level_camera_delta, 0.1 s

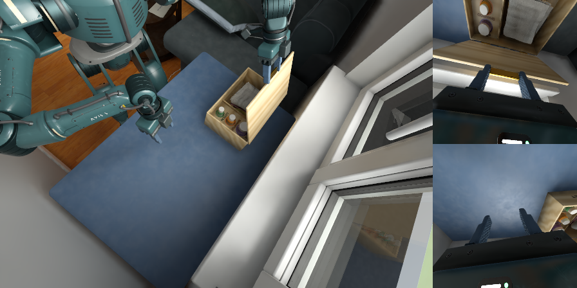R -70 640 258, 19 98 -10, 46 0 89, 61. L 276 516 442, 33 91 -25, 60 0 80, 60. Base. Camera 1576, 16 93 33, 99 -17 0

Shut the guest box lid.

R500500500500500500500 L478513514502501501496 B500500500
